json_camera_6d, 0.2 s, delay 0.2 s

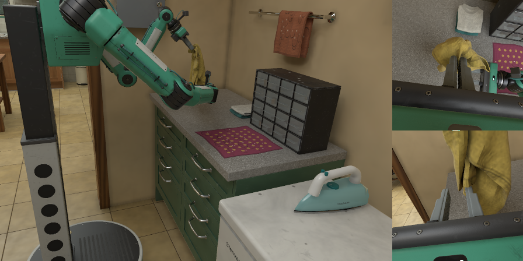R -15 -235 1622, -39 -30 87, 92 -10 38, 26. L -27 -436 1578, 59 61 53, 38 37 -85, 4. Base. Camera 1485, 5 -92 -38
{"right": {"position": [-0.015, -0.235, 1.622], "rotation": [0.025, -0.950, -0.311, 0.920, -0.100, 0.379], "gripper": 0.026}, "left": {"position": [-0.027, -0.436, 1.578], "rotation": [0.715, -0.699, 0.018, 0.380, 0.367, -0.849], "gripper": 0.004}, "base": [0.000, 0.000, 0.000]}

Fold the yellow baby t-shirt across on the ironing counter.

{"right": {"position": [-0.025, -0.247, 1.643], "rotation": [0.025, -0.950, -0.311, 0.920, -0.099, 0.378], "gripper": 0.026}, "left": {"position": [-0.027, -0.437, 1.578], "rotation": [0.715, -0.699, 0.017, 0.380, 0.368, -0.849], "gripper": 0.001}, "base": [0.000, 0.000, 0.000]}
